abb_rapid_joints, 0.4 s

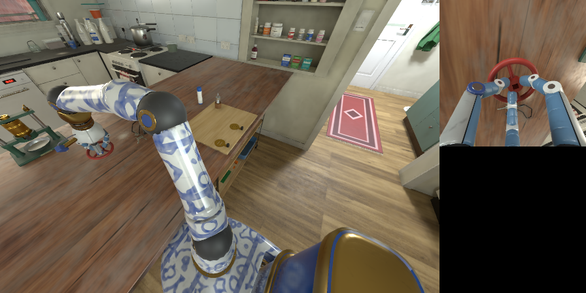R joints 34 28 47 82 -25 61 35, 623 -11 113, 32 1 -95, 89 -34 30, 20, tips 0 -14 146, 19 11 146, -16 8 147. Torso joints 421. Base. Head -58 46. Camera -16 83 557, 37 -59 -72, -84 -53 0
MoveAbsJ [33.8,27.8,47.2,81.7,-24.9,60.9,35.3], vmax, fine, tool0;
g_MoveTo 20.1;
Set_thumb [0.0,-14.4,145.8];
Set_index [18.6,11.5,146.3];
Set_middle [-16.0,7.9,146.6];
Set_torso [421.2];
Set_base [0.0,0.0,0.0];
Set_head [-57.7,45.9];

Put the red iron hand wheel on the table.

MoveAbsJ [16.8,40.1,48.4,65.4,-30.1,72.8,33.0], vmax, fine, tool0;
g_MoveTo 5.1;
Set_thumb [0.0,1.0,137.9];
Set_index [-4.4,-1.5,132.3];
Set_middle [7.0,1.9,134.6];
Set_base [0.2,0.0,0.0];
